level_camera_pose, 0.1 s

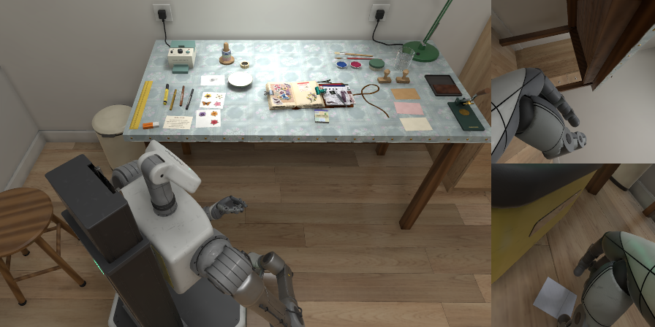R 18 1625 755, 0 100 0, -75 0 66, 39, tips 13 13 129, 16 88 130, 6 47 80, -11 44 71. L -20 1163 804, 75 -42 -51, -60 -10 -80, 2, tips 16 -37 134, 17 -64 136, 7 -47 80, -11 -44 71. Camera 1666, 0 75 67, 100 0 0
R504906439500600500425500566039t500500500i500500500m500500500r500500500 L495791451575458449440490420002t500500500i500500500m500500500r500500500

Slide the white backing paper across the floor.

R504907439500600500425500566039t499499500
